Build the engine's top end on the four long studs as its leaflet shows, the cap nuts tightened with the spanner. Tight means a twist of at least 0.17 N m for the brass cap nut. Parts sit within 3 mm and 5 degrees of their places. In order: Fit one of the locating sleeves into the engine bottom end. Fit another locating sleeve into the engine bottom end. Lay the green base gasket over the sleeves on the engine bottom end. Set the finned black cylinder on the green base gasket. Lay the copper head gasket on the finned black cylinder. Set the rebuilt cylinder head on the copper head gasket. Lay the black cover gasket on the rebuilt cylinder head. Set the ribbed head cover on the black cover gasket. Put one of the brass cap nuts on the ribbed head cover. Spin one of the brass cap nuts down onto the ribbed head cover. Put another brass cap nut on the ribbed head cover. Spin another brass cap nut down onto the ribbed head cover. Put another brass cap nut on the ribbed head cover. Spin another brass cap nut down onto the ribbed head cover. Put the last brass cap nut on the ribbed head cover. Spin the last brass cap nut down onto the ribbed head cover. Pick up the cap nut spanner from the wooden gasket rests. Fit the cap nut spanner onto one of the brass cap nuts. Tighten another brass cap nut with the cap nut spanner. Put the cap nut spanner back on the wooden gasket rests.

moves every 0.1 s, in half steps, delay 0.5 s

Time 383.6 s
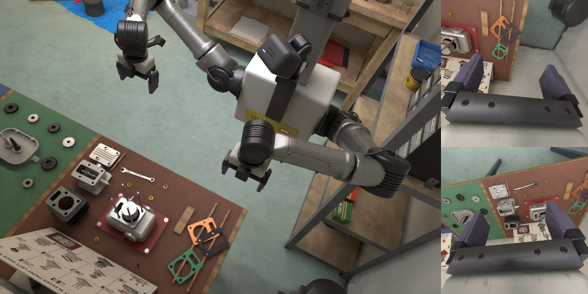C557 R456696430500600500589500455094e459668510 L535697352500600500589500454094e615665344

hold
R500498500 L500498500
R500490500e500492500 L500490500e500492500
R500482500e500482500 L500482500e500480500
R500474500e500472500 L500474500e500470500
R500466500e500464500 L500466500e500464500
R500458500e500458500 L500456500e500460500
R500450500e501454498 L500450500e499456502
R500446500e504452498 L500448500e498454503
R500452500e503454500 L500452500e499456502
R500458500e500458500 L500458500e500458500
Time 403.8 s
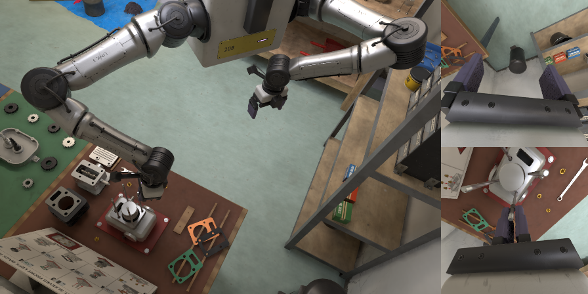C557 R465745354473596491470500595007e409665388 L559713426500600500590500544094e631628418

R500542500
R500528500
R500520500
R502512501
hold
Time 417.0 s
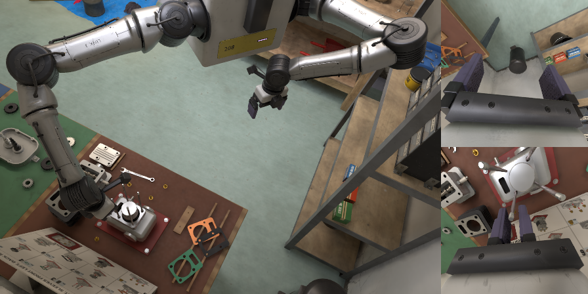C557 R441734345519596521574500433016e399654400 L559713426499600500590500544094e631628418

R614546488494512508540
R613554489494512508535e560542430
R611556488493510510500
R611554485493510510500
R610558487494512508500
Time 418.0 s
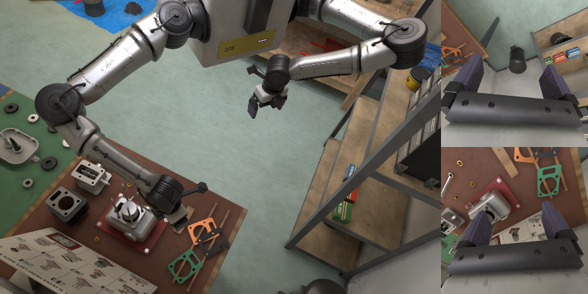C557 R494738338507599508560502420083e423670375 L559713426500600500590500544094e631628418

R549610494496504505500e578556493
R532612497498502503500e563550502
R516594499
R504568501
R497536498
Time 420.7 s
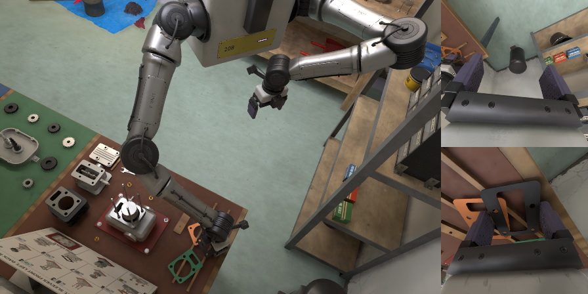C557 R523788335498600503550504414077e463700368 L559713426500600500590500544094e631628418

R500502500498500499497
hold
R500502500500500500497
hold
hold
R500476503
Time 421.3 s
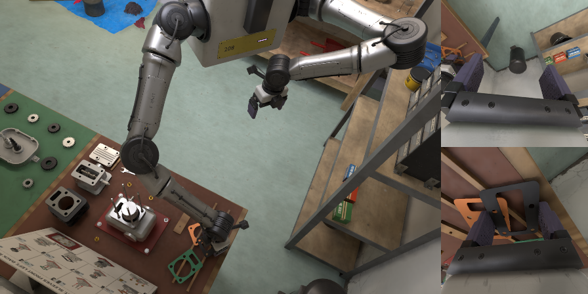C557 R523788335498600503550503414073e463700368 L559713426500600500590500544094e631628418

R497454508498494499500
R480448530498472499500e450462493
R459460562500446500500e433462500
R448482586500428500500e427470511
R443500597501420498500e430480517
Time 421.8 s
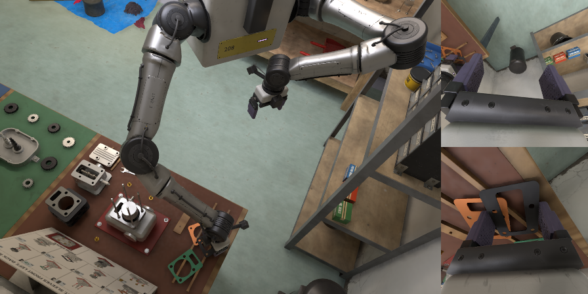C557 R523788335498600503550503414073e462699368 L559713426500600500590500544094e631628418

R442508601501416498500e434482521
R440510600500416497500e440484523
R440510600500418497500e446484522
R443514597501420498500
R452528581500432500500
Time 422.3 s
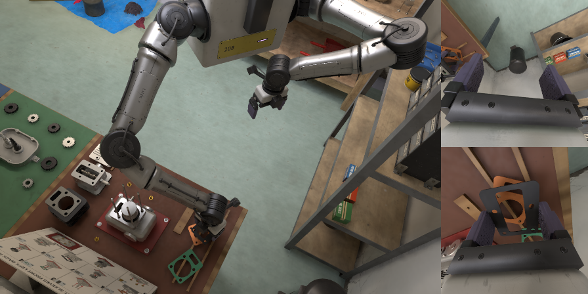C557 R515778349498600501581502442073e445691369 L559713426499600500590501544094e631628418

R465544561500448500500
R481548536503472500500
R493538512502490501500
R500520500
R501508498
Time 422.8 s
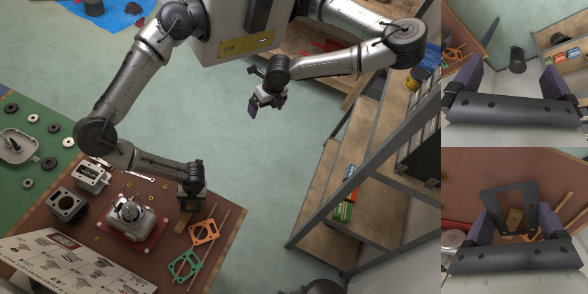C557 R499781375500600500599500513073e432688375 L559713426499600500590500544094e631628418

hold
hold
R500500500500500500510
hold
hold
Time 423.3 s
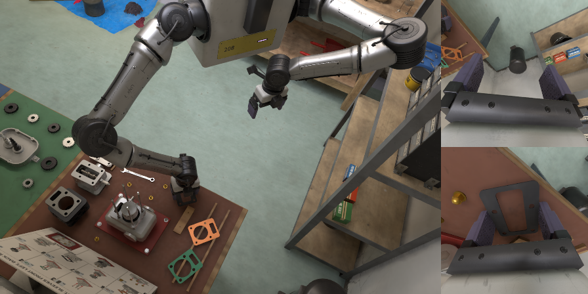C557 R496790381500600500595500531073e433692376 L559713426500600500590500544094e631628418

hold
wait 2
R500496500
R500474500
R501452496500506500500
R509454474500528500500e492476494
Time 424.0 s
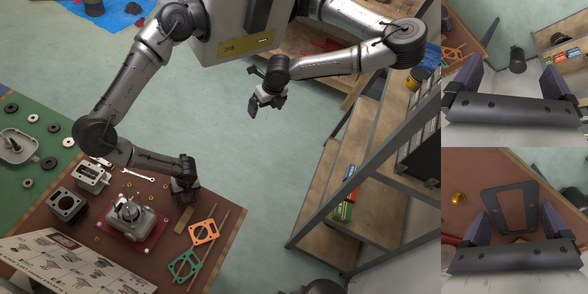C557 R496790381500600500595500531083e433692376 L559713426500600500590500544094e631628418

R519468452500552500500e504486491
R526478435500570500500e513496490
R529478427500580500500e516500489
R531478426500584500500e518502489
R532478424500584500500e522502487
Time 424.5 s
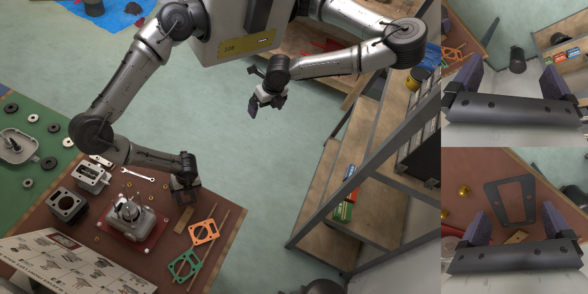C557 R496783379500600500597500523083e431688376 L559713426499600500590500544094e631628418

R532478424500584500500
R531480426500582500500
R527492430500578500500
R524506438500570500500
R515526459499546502500
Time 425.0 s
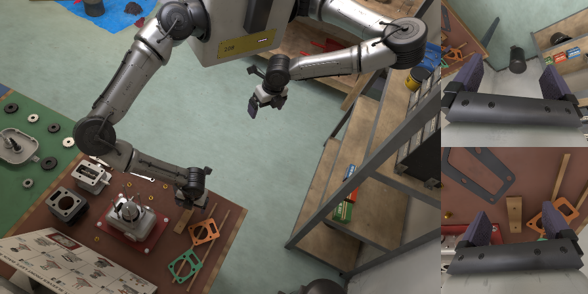C557 R504777360500600500588500453083e436688373 L559713426500600500590500544094e631628418

R509538482497522500500
R504530495498506499500
hold
hold
hold
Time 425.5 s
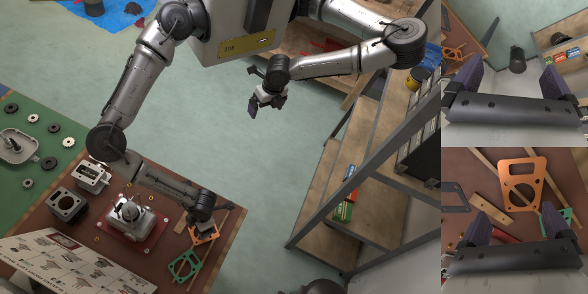C557 R511776344500600501542501409083e444692370 L559713426500600500590500544094e631628418

R500520500500502500500e510504497
R502538497
R502540497
R501530498
R500516500
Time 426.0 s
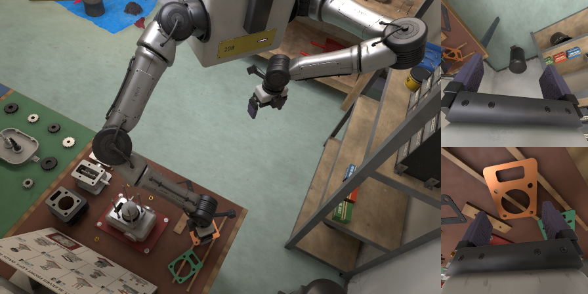C557 R511780343500600500540500408083e445694371 L559713426500600500590500544094e631628418

hold
R500500500
R500500500500502500494
hold
R500500500
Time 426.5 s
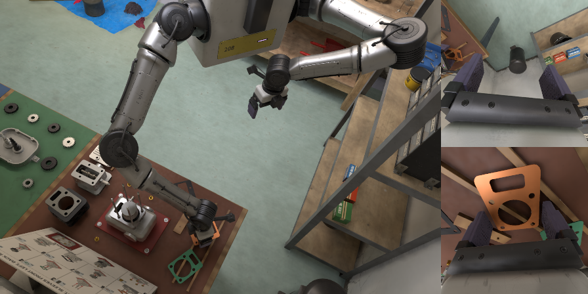C557 R511788342500600501539500408083e449698371 L559713426500600500590500544094e631628418

hold
R500500500500500500494
hold
R500500500500500500494
hold
R500500500497500500494
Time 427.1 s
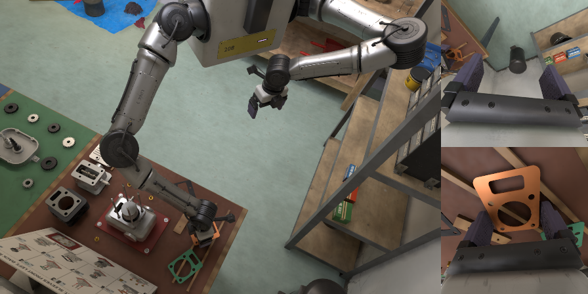C557 R512788342500600500538500407077e449698371 L559713426500600500590500544094e631628418

hold
R500500500500500500500
hold
hold
hold
